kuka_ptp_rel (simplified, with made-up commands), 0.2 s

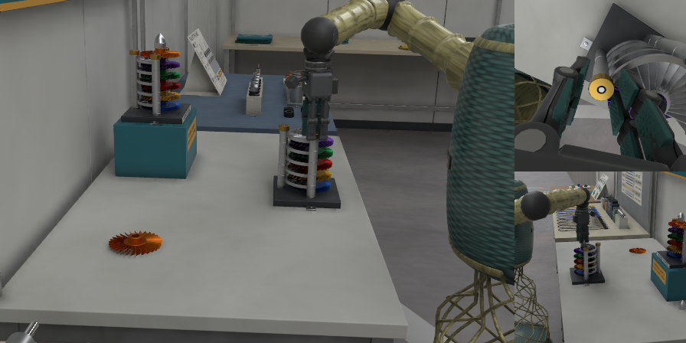R joints 120 56 73 135 -72 -84 -126, 505 -179 194, -1 0 -100, 36 -93 0, 35. Torso joints 564. Base. Camera 365 1388 579, 17 -94 -30, -98 -19 3

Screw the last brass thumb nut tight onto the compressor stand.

PTP_REL {A1 -1.13, A2 0.07, A3 1.35, A4 0.03, A5 -0.25, A6 -0.70, A7 -18.83}
